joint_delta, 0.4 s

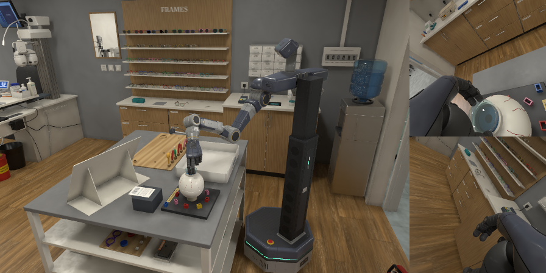R joints 78 76 -71 130 54 -85 50, 430 -271 1131, 15 -2 -99, 98 -10 15, 54, tips 15 12 125, 24 81 125, 6 81 126, -10 41 66, -21 39 60. L joints 92 59 -2 55 -28 -91 50, -14 798 1036, 0 0 -100, 84 -55 0, 51, tips 15 -12 124, 24 -78 125, 6 -78 125, -10 -43 56, -22 -42 51. Torso joints 659. Base. Camera -996 1464 1688, 73 -56 -38, -61 -79 -2

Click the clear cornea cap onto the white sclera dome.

R500500500500500500500501t500500500i500500500m500501500l500500500 L498499498499498498501485t501477496i499513498m500511497r500501500l501500500 B500500500
